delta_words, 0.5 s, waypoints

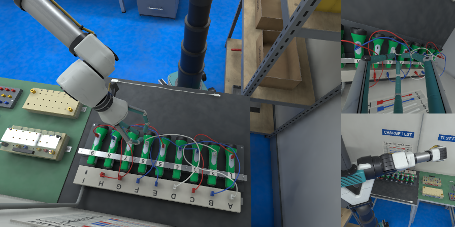R -106 647 222, 35 93 -10, 85 -36 -39, 21, tips 0 -17 199, 15 9 200, -15 9 199. Base. Camera 1594, 0 91 42, 100 0 0

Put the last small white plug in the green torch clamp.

R right 169 down 35 away 140 tipaway 12 cw 18 tipright 14 open 1i500500500m500500500 B500500500
